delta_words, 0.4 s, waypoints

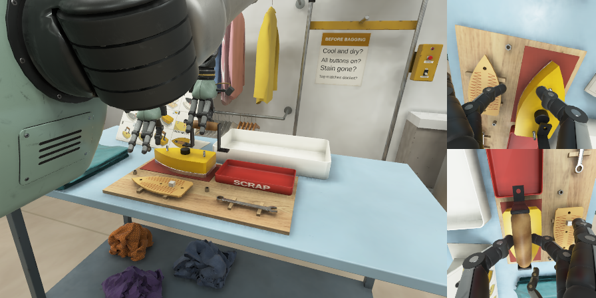R -54 230 847, 0 100 -1, -32 -1 -95, 22, tips 0 -19 144, 23 84 143, 0 20 146, -23 86 142. L -231 300 835, 1 100 -2, 22 2 98, 47, tips 0 33 145, 23 -103 129, 0 -32 147, -23 -102 129. Base. Camera 417, 1 35 94, 100 -3 0

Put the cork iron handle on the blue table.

R right 97 down 3 near 30 tipaway 0 close 15t500529485i500497501m500455473r500503498 L right 80 up 9 away 26 tipaway 1 cw 4 open 3t500502499i500499499m500499500r500500500 B500500500
